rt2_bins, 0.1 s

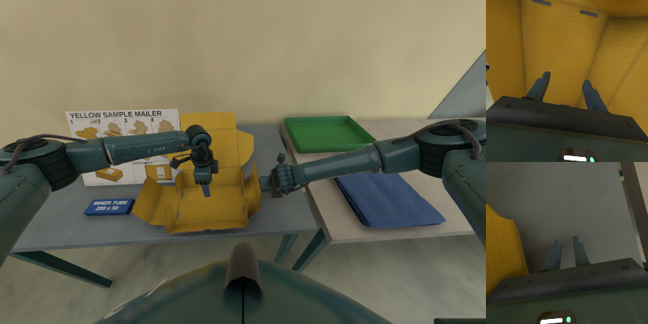R 509 -110 36, 51 0 -86, 3 -100 2, 23. L 489 127 73, -2 0 -100, 100 4 -2, 62. Base. Head 0 43. Camera 112 0 544, 73 0 -68, 0 -100 0

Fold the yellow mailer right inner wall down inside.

0 128 126 129 129 128 128 255 128 128 128 128 128 128 111 128 128 128 128 128
